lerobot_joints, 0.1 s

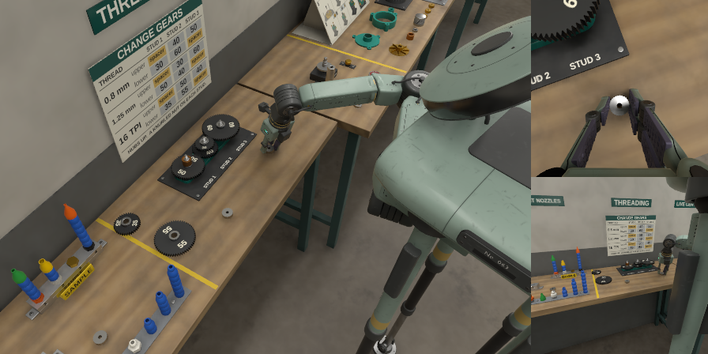R joints 67 96 -86 125 -99 81 64, 693 -33 26, 32 -2 -95, -7 -100 0, 30. Torso joints 619. Base. Camera -24 648 1015, 48 -44 -76, -68 -73 0
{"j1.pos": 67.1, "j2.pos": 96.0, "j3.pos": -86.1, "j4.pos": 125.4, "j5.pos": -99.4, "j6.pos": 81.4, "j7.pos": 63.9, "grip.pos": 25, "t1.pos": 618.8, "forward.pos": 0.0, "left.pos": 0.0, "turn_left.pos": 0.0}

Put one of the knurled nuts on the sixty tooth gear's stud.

{"j1.pos": 66.5, "j2.pos": 96.9, "j3.pos": -84.6, "j4.pos": 124.4, "j5.pos": -97.7, "j6.pos": 82.2, "j7.pos": 63.5, "grip.pos": 14, "t1.pos": 619.0, "forward.pos": -0.2, "left.pos": 0.1, "turn_left.pos": 0.0}
